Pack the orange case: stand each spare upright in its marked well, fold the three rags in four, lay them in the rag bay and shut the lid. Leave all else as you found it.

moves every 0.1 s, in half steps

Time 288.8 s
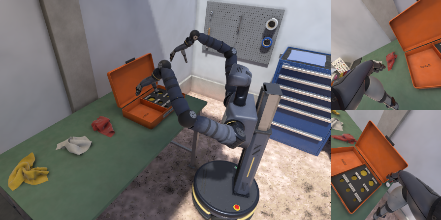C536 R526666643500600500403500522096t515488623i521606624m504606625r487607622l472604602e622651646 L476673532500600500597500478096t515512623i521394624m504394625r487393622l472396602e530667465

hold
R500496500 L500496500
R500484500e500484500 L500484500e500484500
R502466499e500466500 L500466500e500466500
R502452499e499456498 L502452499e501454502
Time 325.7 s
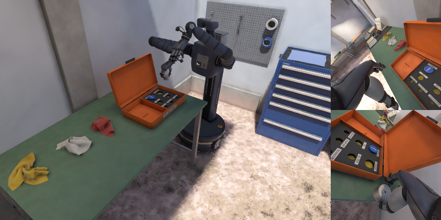C536 R504721686495600507417500444043t515516624i523575625m506574625r490542556l478542551e472666756 L521648608500600500571500571096t515512623i521394624m504394625r487393622l472396602e607642618

R500494412e513498425
R476498407e512502440
R466502407e513504447
R464508417e510506457
R460516432
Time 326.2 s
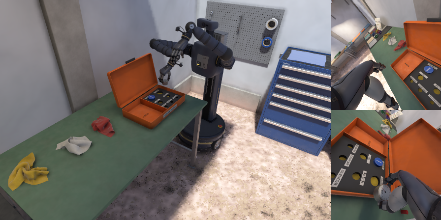C536 R499721663495600508417501444043t515516624i523575625m506574625r490542556l478542551e476666739 L521648608500600500571500571096t515512623i521394624m504394625r487393622l472396602e607642618

R458524449
R459530463
R466530476
R478530484
R487530490
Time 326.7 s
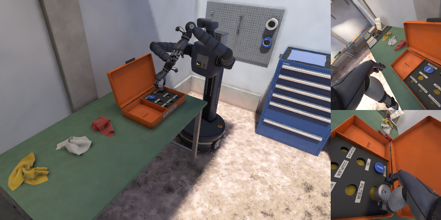C536 R491728653496600508417501444043t515516624i523575625m506574625r490542556l478542551e476672735 L521648608500600500571500571096t515512623i521394624m504394625r487393622l472396602e607642618

R492530496
R496526501
R498520501
R501512502
hold
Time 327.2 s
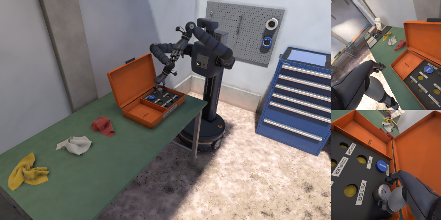C536 R489735652495600507417500444043t515516624i523575625m506574625r490542556l478542551e476675735 L521648608500600500571500571096t515512623i521394624m504394625r487393622l472396602e607642618

hold
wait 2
R502500499
hold
R501502502
R501506502
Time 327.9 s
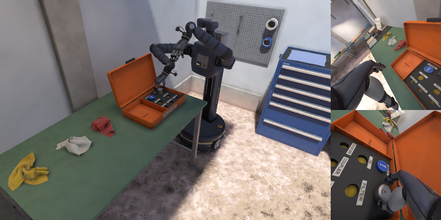C536 R490735652495600507417500444043t515516624i523575625m506574625r490542556l478542551e476675735 L521648608500600500571500571096t515512623i521394624m504394625r487393622l472396602e607642618

R500510500e500498500
R500512500
R500510500
R500510500
R500510500
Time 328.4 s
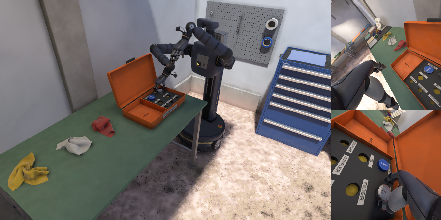C536 R490738652495600507417500444043t515516624i523575625m506574625r490542556l478542551e476676734 L521648608500600500571500571096t515512623i521394624m504394625r487393622l472396602e607642618

hold
hold
hold
R501500502t500507499i500497499m500497499
Rt500501500i500499500m500499500
R500500500t500499500i500502500m500501500
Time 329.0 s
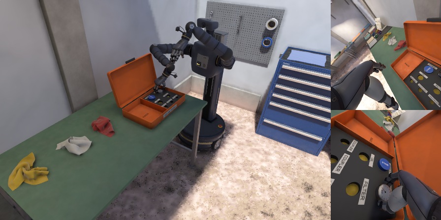C536 R490739652495600507417500444045t515515624i524575625m506575625r490542556l478542551e476677734 L521648608500600500571500571096t515512623i521394624m504394625r487393622l472396602e607642618

Rt500498500i500503500m500503500
Rt500497500i500504500m500504500
Rt500494500i500507500m500508500r500499502l500499501
Rt500496500r500497503l501497503
Rr500499506l500499504
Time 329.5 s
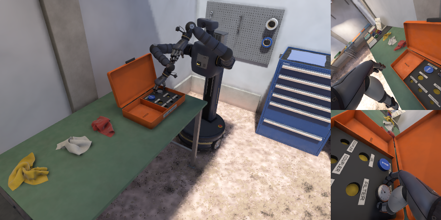C536 R490739652495600507417500444058t515509625i524583625m506583626r490541558l478541552e476677734 L521648608500600500571500571096t515512623i521394624m504394625r487393622l472396602e607642618

Rr500499504l500499503
Rr500500503l501499505
Rr500500502
Rt500501500r500500502l501500504
Rr500500502l500500502
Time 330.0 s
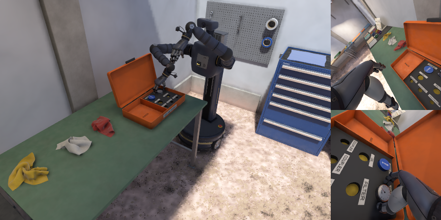C536 R490739652495600507417500444059t515509624i524583625m506584626r490540564l479539559e476677734 L521648608500600500571500571096t515512623i521394624m504394625r487393622l472396602e607642618

Rr500500502
Rr500500502
R500494500
R502484499
R504468499
R507450500
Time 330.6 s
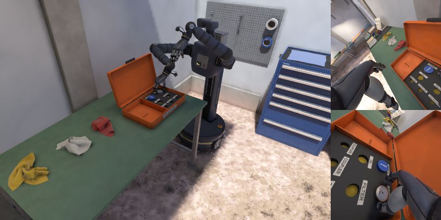C536 R490734652495600507417500444059t515510624i524583625m506584626r490540566l479539560e476675734 L521648608500600500571500571096t515512623i521394624m504394625r487393622l472396602e607642618

R517446515
R534454544e497468525
R533470550
R518486529
hold
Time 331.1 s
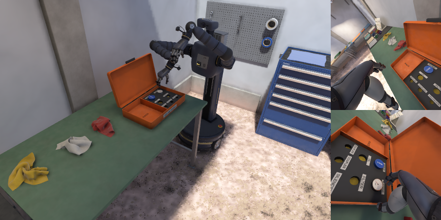C536 R496725660495600507417500444059t515510624i524583625m506584626r490540566l479539560e475669739 L522648609500600500571500571096t515512623i521394624m504394625r487393622l472396602e607642619

hold
R499500498
hold
hold
hold
hold
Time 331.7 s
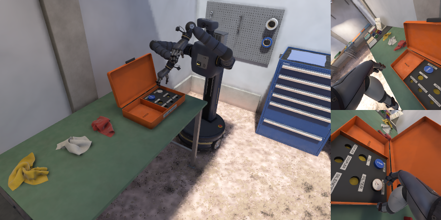C536 R496725660495600507417500444059t515510624i524583625m506584626r490540566l479539560e475669739 L521648609500600500571500571096t515512623i521394624m504394625r487393622l472396602e607642619

R519492538t500508500i500491500m500491500
R537488578t500502500i500499500m500499500
R538490599t501507499i500497500m500497499r500500499l500500499
R528496602t500504500i500495500m500494500r500501500l501500500e487492565
R518500602t500504500i500495500m500495500e487496575
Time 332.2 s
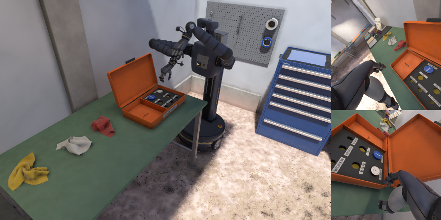C536 R503724678495600506417499444046t515517624i524578625m506578625r490540565l479539559e473668750 L522648609500600500571500571096t515512623i521394624m504394625r487393622l472396602e607642619

R503504599502498499500t500503500i500495500m500495500r500500501e488504593
R467506586499494498500t500501500i500499500m500499500e493518622
R432508570496492495500t500506499i500497499m500497499r500500499l500500499e504528646
R415510560496492495500t500501500i500499500m500499500r499500500l499500500
R413510557496490495500t500505500i500497500m500497500r500500499l500500499
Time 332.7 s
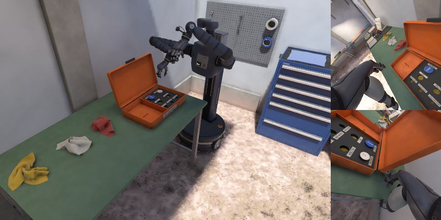C536 R492725699497600504420500440036t515522624i524572625m506573625r490540566l479539559e473673783 L521648609500600500571500571096t515512623i521394624m504394625r487393622l472396602e607642618

R414510556495490496500t500499501i500500501m500500501r500500501l500500501
R415510553495492496500
R421514538496494498500i500501500
R429522522496496498500
R441528502
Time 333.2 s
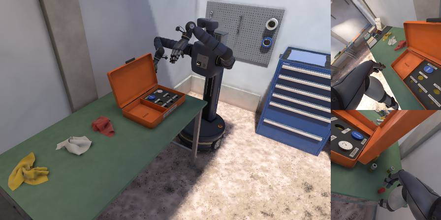C536 R470729710500600500424500435036t515521625i524572625m506572626r490540566l479539560e482682808 L521648609500600500571500571096t515512623i521394624m504394625r487393622l472396602e607642618

R457530490500498500500
R473532488
R485532494
R493532498
R497532500
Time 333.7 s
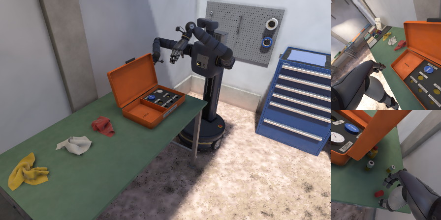C536 R463738709500600500425500434036t515521625i524572625m506572626r490540566l479539560e481684806 L521648609500600500571500571096t515512623i521394624m504394625r487393622l472396602e607642618

R500526500
R502520499
R502510499
hold
hold
Rt500506500i500496500m500495500
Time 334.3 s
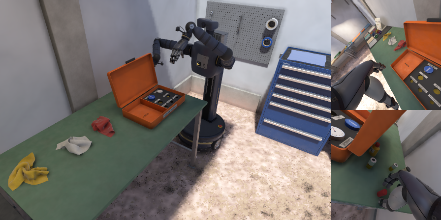C536 R463742709500600500425500434036t515521625i524572625m506572626r490540566l479539560e481684806 L521648609500600500571500571096t515512623i521394624m504394625r487393622l472396602e607642618

Rt500507500i500495500m500494500
Rt500507499i500495500m500494499
Rt500506499i500495500m500494499
Rt500505500i500495500m500494500
Ri500495500
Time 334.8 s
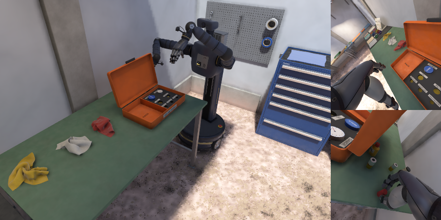C536 R463742709500600500425500434018t515531624i524564625m506563625r490540566l479539560e481684806 L521648609500600500571500571096t515512623i521394624m504394625r487393622l472396602e607642618

Rt500503500i500495500m500495500
Rt500504500i500495500m500495500
Rt500501500i500494500m500495500
Rt500502499i500499499m500499499l500500499
Rt500508498i499498499m500498498r500500498l500500498
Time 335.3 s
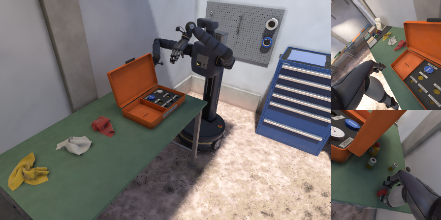C536 R463742709500600500425500434012t515531625i524559626m506558626r490540566l479539560e481684806 L521648609500600500571500571096t515512623i521394624m504394625r487393622l472396602e607642618

Rt501512497i499498499m500497498r500500497l501500497
Rt501510497r500500497
Ri499495498m500495498r500500497l501501497
Ri499494498r500500497
Rt500508498r500500497l500500498
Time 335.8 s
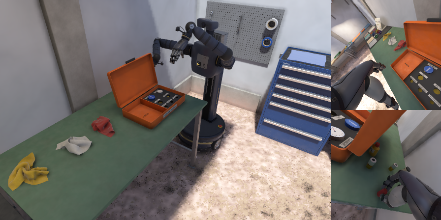C536 R463742709500600500425500434011t515533624i524560625m506558625r490540562l479540556e481684806 L521648609500600500571500571096t515512623i521394624m504394625r487393622l472396602e607642618

Ri499495499r500500497l500500498
R501498502
R501490502t501509497r500501497l500501498
R500478500
R502460499
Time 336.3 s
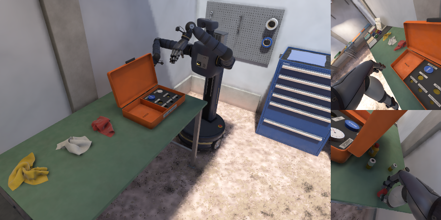C536 R463740709500600500425500434011t515533624i524559626m506558625r490541558l479540553e481684806 L521648609500600500571500571096t515512623i521394624m504394625r487393622l472396602e607642618

R509446498r500501499l500501499
R532440498e502482499
R555442496
R574448488r499501499l500501499
R585458480
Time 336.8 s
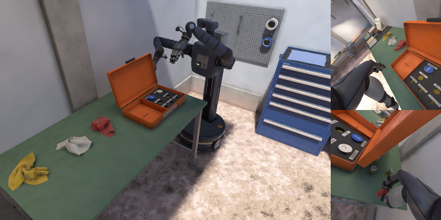C536 R474725708500600500425500434011t515533624i524559626m506558625r490542557l478542551e481680805 L522648609500600500571500571096t515512623i521394624m504394625r487393622l472396602e607643619

R588472463
R585484447
R582488439e467460392
R581490438e475456383
R579490439500502500500
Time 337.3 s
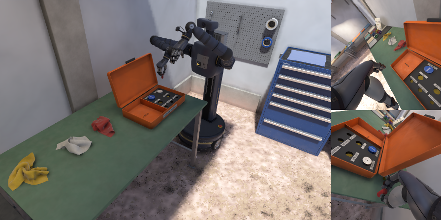C536 R496720694500600500425500434011t515533624i524559626m506558625r490542556l478542551e473671781 L521648608500600500571500571096t515512623i521394624m504394625r487393622l472396602e607642618

R576490434
R563492424498508501500
R549496412498512504500e516470364
R541496406498516504500
R538496405496516505500
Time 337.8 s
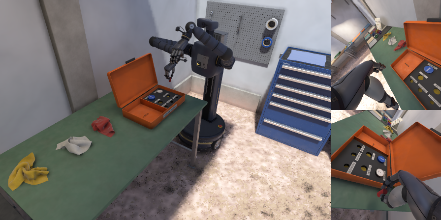C536 R512718673498600499419498441011t515533624i524559626m506558625r490542556l478542551e475663745 L521648608500600500571500571096t515512623i521394624m504394625r487393622l472396602e607642618

R538498408495516504500
R536498406495516504500
R535496408496516505500e557492401
R536500412496514505500e560494411
R530508424498510504500e551506428
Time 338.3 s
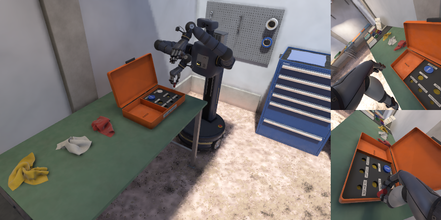C536 R521718648493600497412493453011t515533624i524559626m506558625r490542556l478542551e489662717 L521648608500600500571500571096t515512623i521394624m504394625r487393622l472396602e607642618

R523520435498506501500e542516443
R515526448e531516458
R511530461
R507530477
R506532488
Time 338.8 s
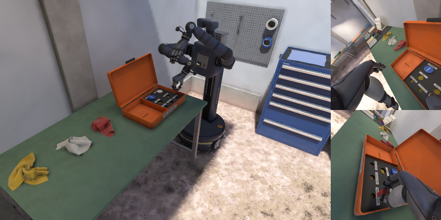C536 R526725635493600497411492456011t515533624i524559626m506558625r490542556l478542551e497666706 L521648608500600500571500571096t515512623i521394624m504394625r487393622l472396602e607642618

R502530493
R500530497
R500524500
R501516502498500501500
R501508502
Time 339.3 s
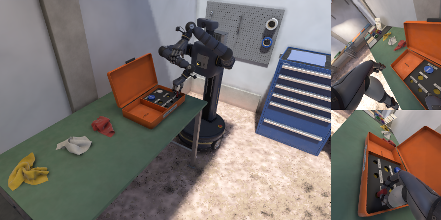C536 R526732634492600497411492456011t515533624i524559626m506558625r490542556l478542551e497671705 L521648608500600500571500571096t515512623i521394624m504394625r487393622l472396602e607642618

hold
R498500501
hold
hold
Rt500508498i499495498m500496499
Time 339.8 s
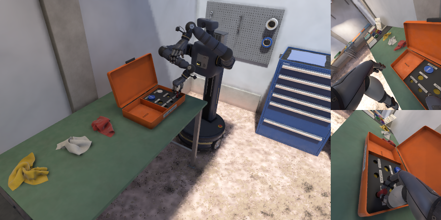C536 R526732635492600496411491456011t515533624i524559626m506558625r490542556l478542551e497671705 L521648608500600500571500571096t515512623i521394624m504394625r487393622l472396602e607642618

R502500499
hold
R502502499
hold
R500506500
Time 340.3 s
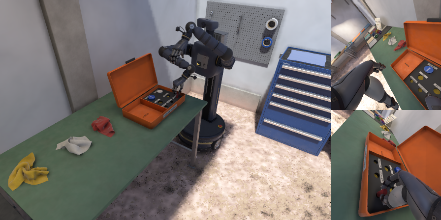C536 R526733634492600496411491456011t515533624i524559625m506558626r490542556l478542551e497671704 L521648608500600500571500571096t515512623i521394624m504394625r487393622l472396602e607642618

R500510500
R500512500
R500512500
R500512500
R500512500
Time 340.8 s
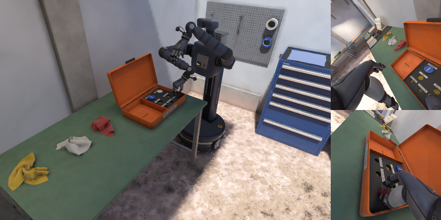C536 R526736634492600496411491456011t515533624i524559625m506558626r490542556l478542551e497673704 L521648608500600500571500571096t515512623i521394624m504394625r487393622l472396602e607642618

R500510500
hold
hold
hold
Rt500505499i500498499m500498499
Rt500499500i500499500m500499500
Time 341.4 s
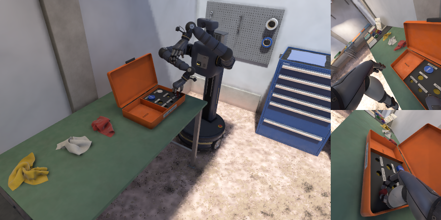C536 R526737634492600496411491456011t515533624i524559625m506558626r490542556l478542551e497674704 L521648608500600500571500571096t515512623i521394624m504394625r487393622l472396602e607642618

Rt500499500i500502500m500502500
Rt500498500i500503500m500503500
Rt500497500i500504500m500504500
Rt500493500i500507500m500509500r500499502l500499501
Rt500495500r501497503l501498504
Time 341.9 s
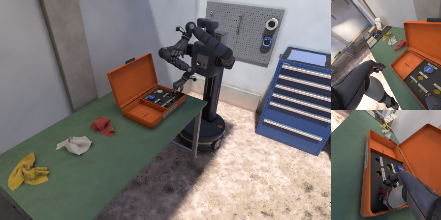C536 R526737634492600496411491456021t515528625i524564625m506564626r490542557l478542551e497674704 L521648608500600500571500571096t515512623i521394624m504394625r487393622l472396602e607642618

Rr500499506l500499503
Rr500499504l501498505
Rr500500503l500500503
Rr500500502l500500503
Rr500500502l500500502
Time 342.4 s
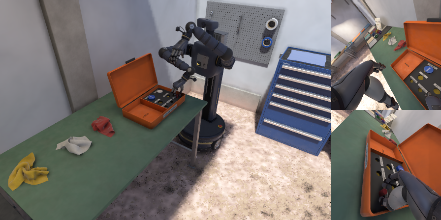C536 R526737634492600496411491456029t515525625i524568625m506569626r490540564l478540558e497674704 L521648608500600500571500571096t515512623i521394624m504394625r487393622l472396602e607642618

Rr500500502
Rr500500502
Rr500500502l501500501
R501494502t500495500i500506500m500505500
R501484502l500499501e503486500
R500468500i500504500e501476504
R498452501t500499500e500472507
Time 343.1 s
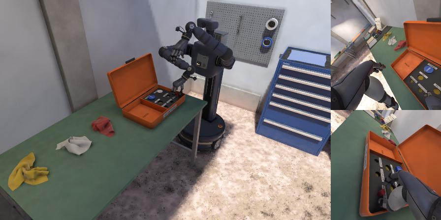C536 R526734634492600496411491456038t515520625i524573625m506573626r490540566l478539560e497671704 L521648608500600500571500571096t515512623i521394624m504394625r487393622l472396602e607642618

R495446519502496499500e487472520
R488452547504490495500e466472544
R480464573504486492500e449478565
R475478589504482492500e439486582
R472488595505480494500e439490592
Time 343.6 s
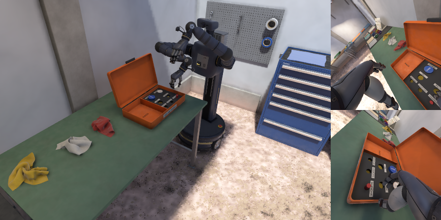C536 R523723648497600498415496447038t515520625i524573625m506574626r490540566l478539560e487665718 L521648608500600500571500571096t515512623i521394624m504394625r487393622l472396602e607642618

R469492594505482494500e444494598
R465496595504484495500
R461500593503486498500
R455502593502486499500
R454502591500488500500
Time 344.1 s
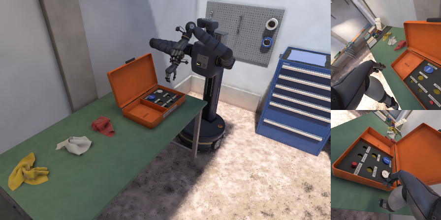C536 R513722673500600500424500435038t515520625i524573625m506574626r490540566l478539560e474666747 L521648608500600500571500571096t515512623i521394624m504394625r487393622l472396602e607642618

R454504591500488500500e481516633
R455504590502488499500e493516639
R448504583502486499500
R433504574499484498500
R420506564499484498500
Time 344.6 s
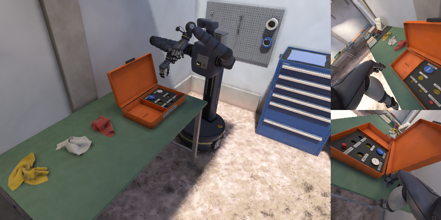C536 R499723696501600499433500426038t515520625i524573625m506574626r490540566l478539560e473673785 L522648608500600500571500571096t515512623i521394624m504394625r487393622l472396602e607642618

R415506557498484497500
R412504553498484497500
R412504553498484497500
R411506551498482497500
R411506551498482497500
